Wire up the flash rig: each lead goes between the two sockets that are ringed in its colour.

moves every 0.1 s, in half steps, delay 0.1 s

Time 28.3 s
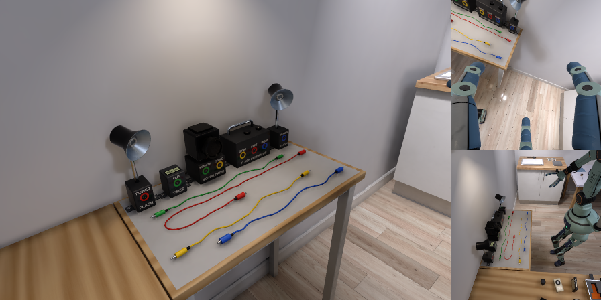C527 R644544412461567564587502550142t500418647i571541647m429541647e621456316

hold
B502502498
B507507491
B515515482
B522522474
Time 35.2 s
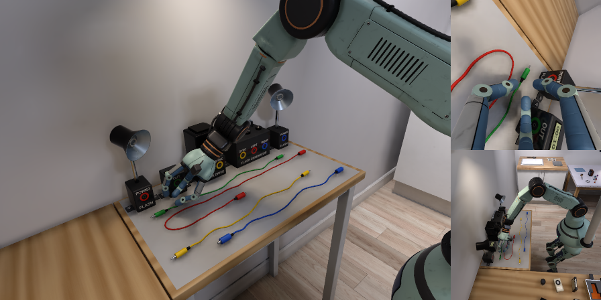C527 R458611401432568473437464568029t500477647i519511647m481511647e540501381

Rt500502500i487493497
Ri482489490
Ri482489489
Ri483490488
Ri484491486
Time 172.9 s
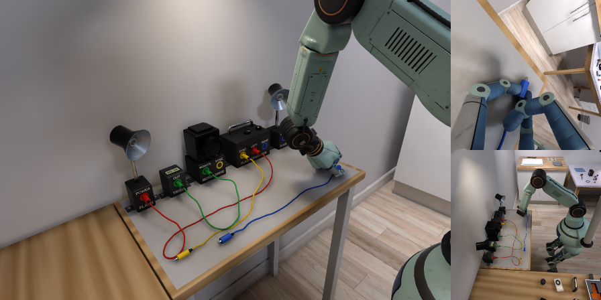C527 R585620440566568531568463436016t500483637i482490595m493507647e558497391

hold
hold
hold
hold
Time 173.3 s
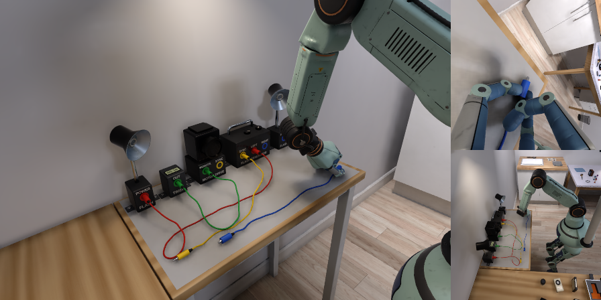C527 R585620440566568531568463436015t500485636i482490595m493508647e558497391

hold
hold
hold
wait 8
Rt500501503m498499499
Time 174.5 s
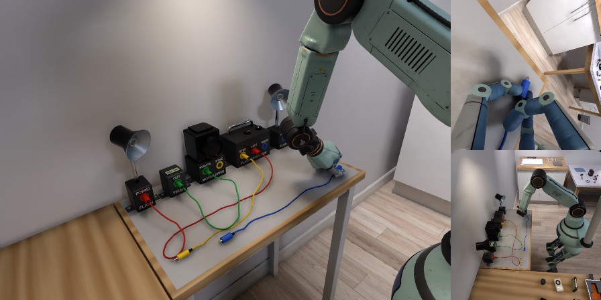C527 R585620440566568531568463436015t500485636i482490595m493508647e558497391

Rt500503502m491505499
Rt500505500
Rt500506497m491504499
Rt500505495m489503499
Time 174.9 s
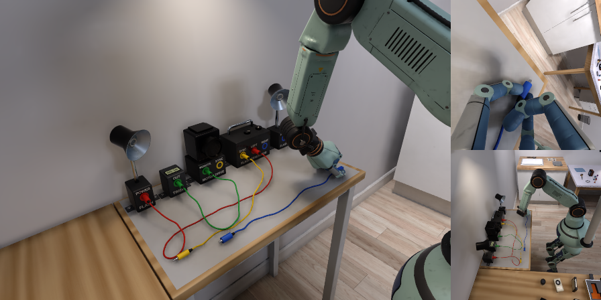C527 R585620440566568531568463436018t500488638i482490595m488513646e558497391

Rt500501496m485503501
Rt500497498m481504504
Rt500494500m483501505
Rt500496504m488497505
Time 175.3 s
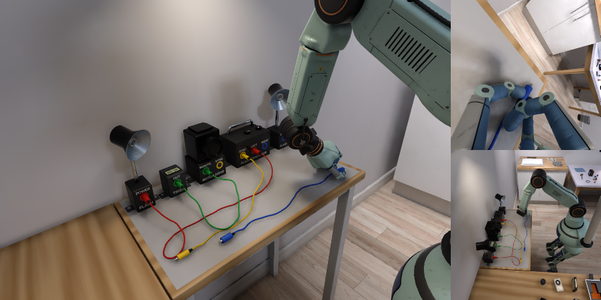C527 R585620440566568531568463436021t500489634i482490595m482516644e558496391

Rt500498505m492493504
Rm495490503
Rt500499503m496489503
R500502502500498502500m495489503
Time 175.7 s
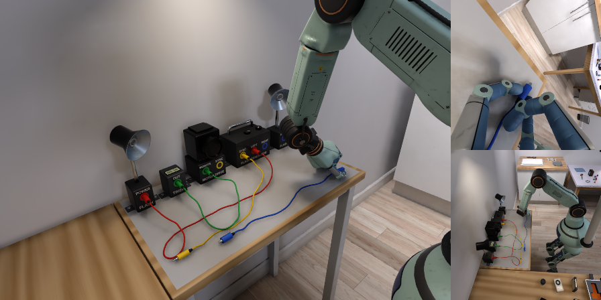C527 R585619439566568531568463436022t500485638i482490595m484514646e558496391

R494488499500490502500m492491503
R488472492500478502500m487495504
R481472486502468502500m486503503
R480482484502466502500m497508499
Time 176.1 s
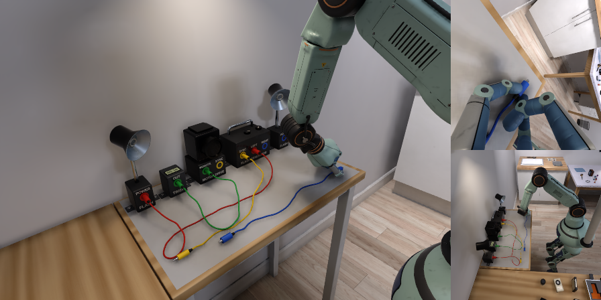C527 R583616439562569538575464444024t500484640i482490595m476506650e559490386

R487492488500478500500m503507497
Rm506503497
Rm504500498
hold
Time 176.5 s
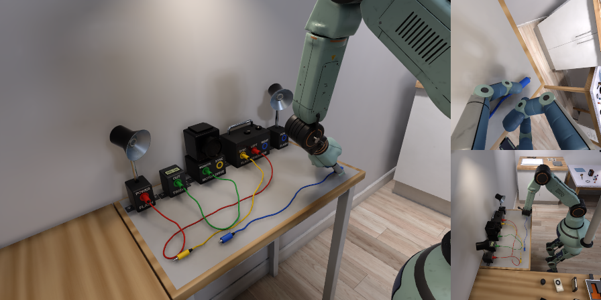C527 R581614437556569546581464455025t500484640i482490595m478513648e559488384

R500500502500502500500
R504502507500516500500
R509506514500532500500
R512512520500540498500
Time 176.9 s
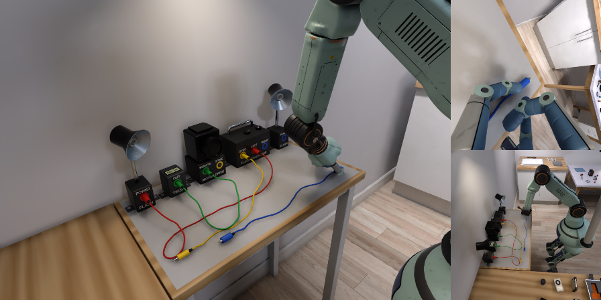C527 R582614438560569542577464448024t500484640i482490595m479512647e559490386

R514520519500540498500
R511522512500528500500
R508522507500512500500
R505514503
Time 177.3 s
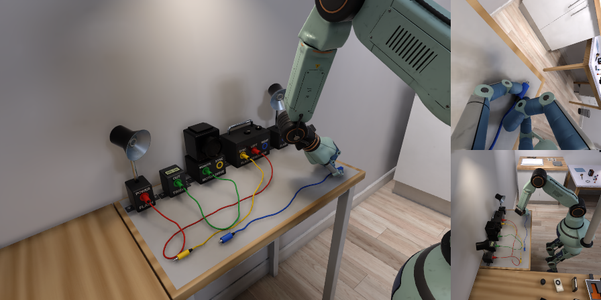C527 R584618440568568526563463432024t500484640i482490595m479512647e558496391

Rm497499500
Rm491498501
Rm487497502
Rm501491502
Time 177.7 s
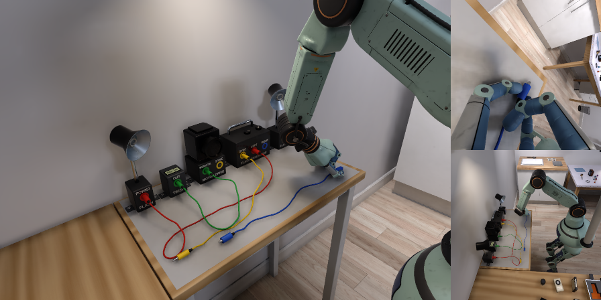C527 R585619441569568525562463431023t500484640i482490595m482513645e558498392

Rm510489498
hold
Rm507492497
Rt500503496m505493498
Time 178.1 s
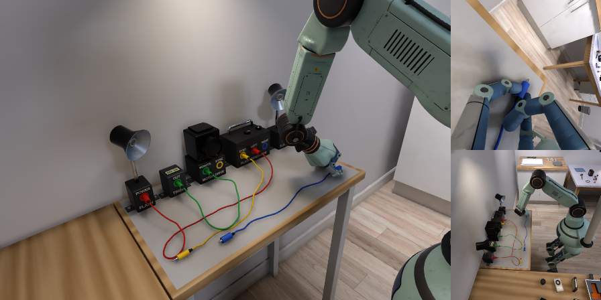C527 R585620441569568525562463431017t500483641i482490595m489507645e558498392

Rt500503496m505492498
Rt500503496m506492498
R500500500t500505495m507491497
Rt500508494
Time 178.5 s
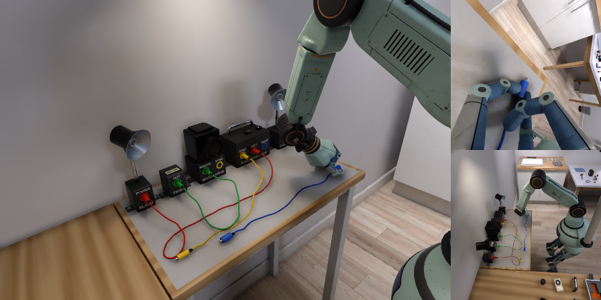C527 R585620441568568526562463431017t500482638i482490595m491506646e558498392

Rt500511493m507491496
hold
hold
hold
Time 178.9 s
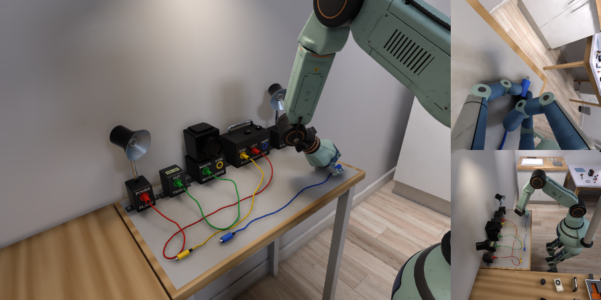C527 R585620441568568526562463431015t500484637i482490595m493508647e558498392

hold
hold
hold
hold
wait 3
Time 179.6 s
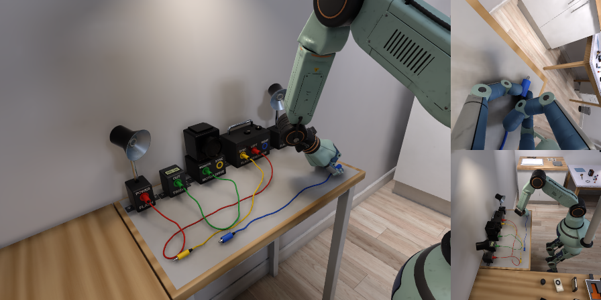C527 R585620441568568526562463431015t500485637i482490595m493508647e558498392

hold
Rt500498503m500496499
Rt500499502m491505499
Rt500501500
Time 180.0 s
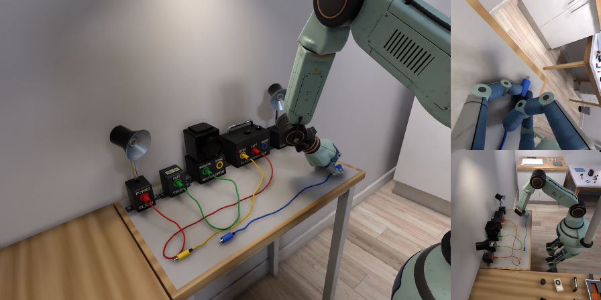C527 R585620441568568526562463431017t500483639i482490595m491508647e558498392

Rt500503497m492506499
Rt500501499m490506500
Rt500499502m488506501
Rt500498503m485506503
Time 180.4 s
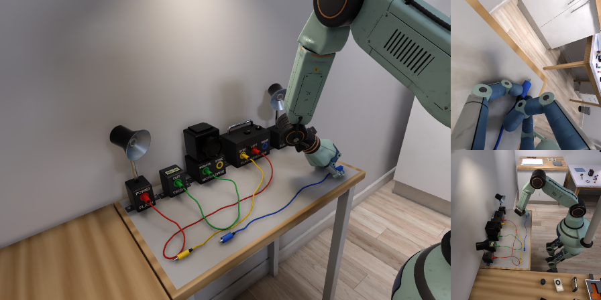C527 R585620441568568526562463431023t500485638i482490595m482516645e558498392

Rm485504504
Rt500499501m489499504
Rt500499501m493495504
Rm496491503
Rm497488503
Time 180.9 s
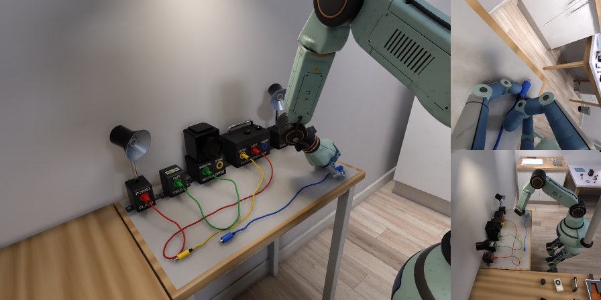C527 R585619441569568526562463431026t500483640i482490595m481516647e558497392

R500502502m496487502
R492488500500500502500m494488501
R482474494501498504500m491491500
R472474485499496504500m491500499
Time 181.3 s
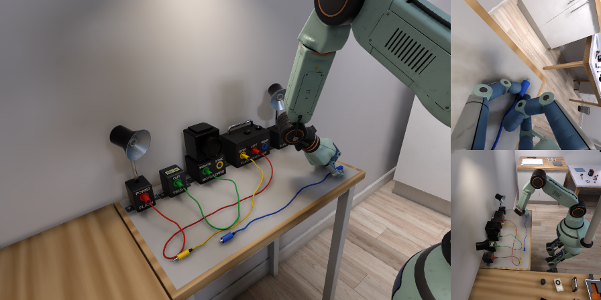C527 R584618440568569525562463431022t500483640i482490595m482507648e558496391

R468482482499496504500m499508499
R479492490m503508499
R493498495m504506499
hold
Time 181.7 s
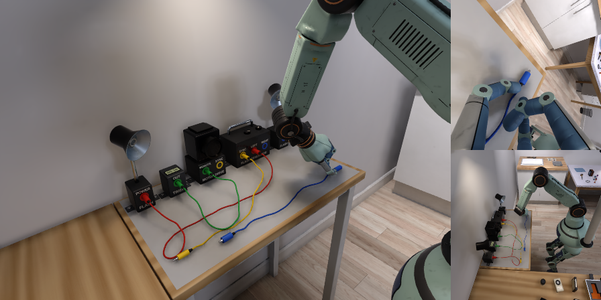C527 R578614438566570527565465433026t500483640i482490595m478511647e557492387

R500500500
R502500502500498500500
R512504510500494500500
R524510517498492502500
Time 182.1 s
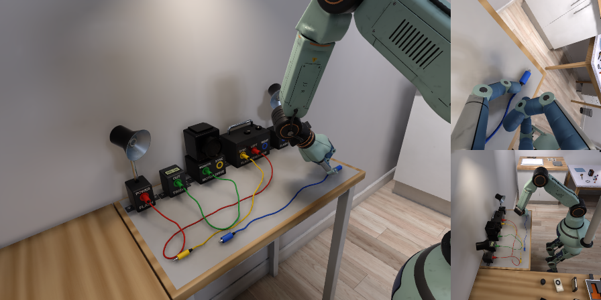C527 R579614438565570528566465434025t500483640i482490595m479513647e558492387

R529518520498492502500
R527524519500492500500
R517524513500494500500
R508518507
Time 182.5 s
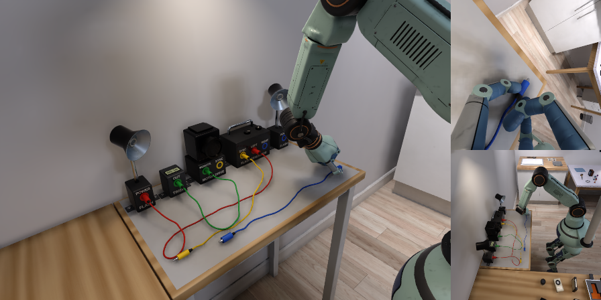C527 R584618442563571531570465438026t500483640i482490595m479513647e560495391

R502510502m498499500
Rm494498502
Rm488496503
R500504502m484495504
Rm503487501
Rm508488498
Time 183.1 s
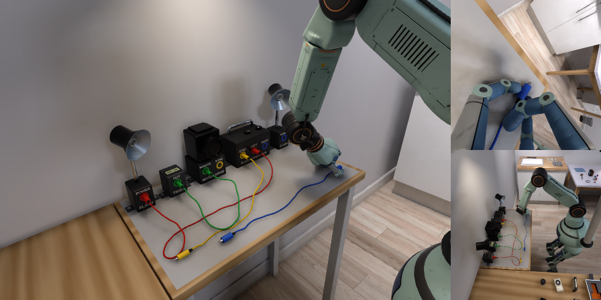C527 R585619442563571531570465438024t500483640i482490595m483513645e560495391

Rm508489498
Rm504493499
Rt500503496m503493499
Rt500502496m504492499
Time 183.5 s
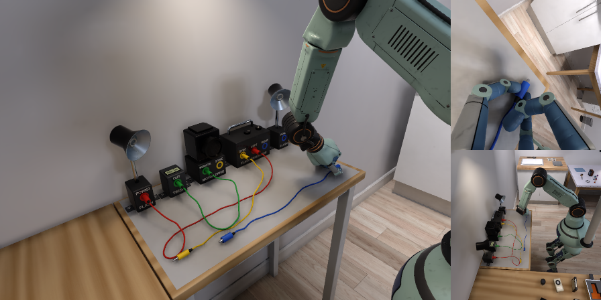C527 R585620442563571531570465438018t500482641i482490595m490506645e560495391

Rm504491498
Rt500504496m504491498
Rt500507495m504491498
Rt500509494m505490498
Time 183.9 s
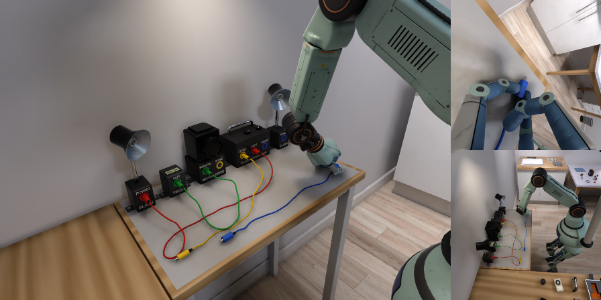C527 R585620442563571531570465438016t500481638i482490595m492505646e560495391

hold
hold
hold
hold
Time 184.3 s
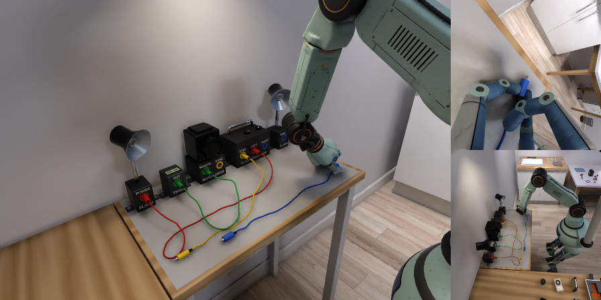C527 R585620442563571531570465438015t500482637i482490595m494506647e560496391

R497474503502496500500
R489444504502490500500
R475422507504480499500
R464414512508470500500
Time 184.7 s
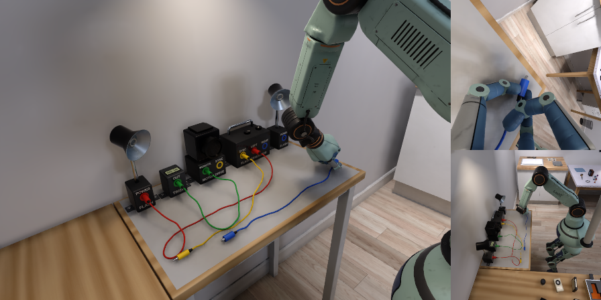C527 R583612443561571535574465442015t500482636i482490595m494506648e562488385

R448430517511458502500
R437452520513450501500
R433474520513444503500
R431490523512442508500
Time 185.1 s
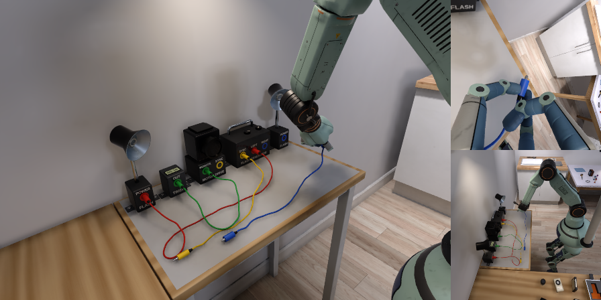C527 R571598448545567559589470466015t500482636i482490595m494506648e563478376

R432500525507442513500
R430506527499442515500
R429514530493442514500
R429520533486444513500
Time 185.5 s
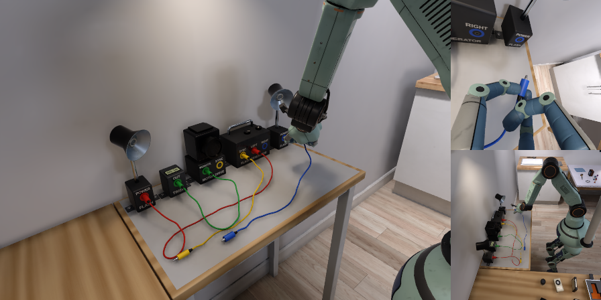C527 R557598453515567573597478500015t500482636i482490595m494506648e565477375

R442530533484448512500
R451538531484452510500
R465544528483460506500
R478548523486468503500
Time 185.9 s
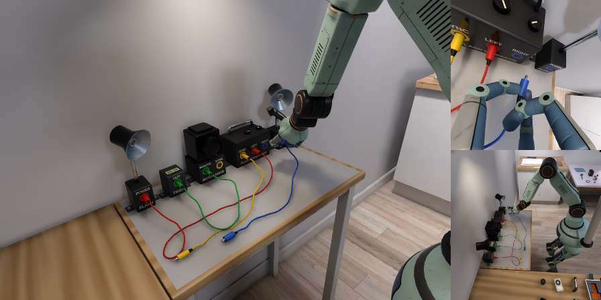C527 R541605460480575563590488543015t500482636i482489595m494506648e569482384

R491540514490478500500
hold
R500504500
R500500500
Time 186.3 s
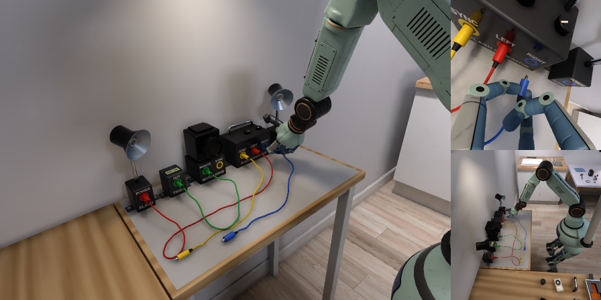C527 R539612463472579555584491554015t500482636i482489595m494506648e569486388

Rt500501503
Rt500510501m505489496
Rt500517499m505489497
Rt500521493m506490497
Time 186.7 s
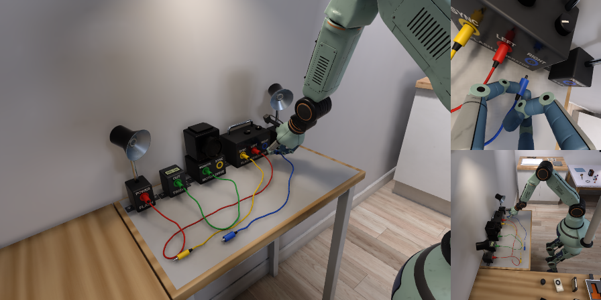C527 R539612463472578555584491554015t500483640i482490595m493506649e569486388

Rt500524487
Rt500517490
Rt500508494m509482493
hold
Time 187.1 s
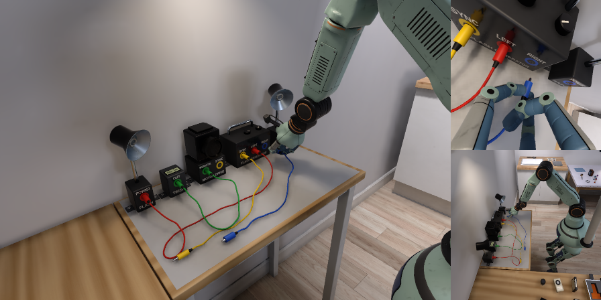C527 R539612463472578555584491554014t500493640i482490595m489514652e569486388

hold
hold
R491498506503496512500
R482494512505490523500
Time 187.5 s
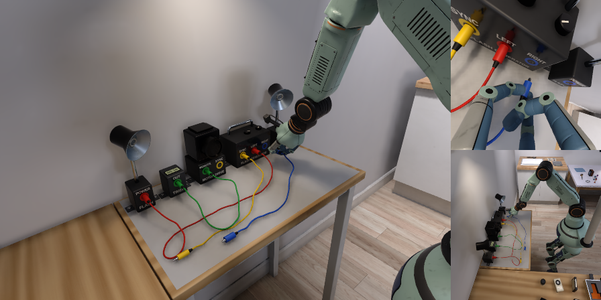C527 R539612463471578556583492554015t500490640i482489595m488512652e570487388

R480494512503488526500
R482496510501488524500
R488498509499492515500
R493498508499498506500
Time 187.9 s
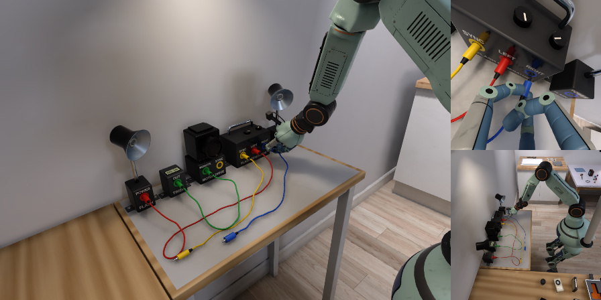C527 R534610465454570554579505561015t500490640i482489595m488512652e572489392

R495500507
R495500507
R493500508
R494500509
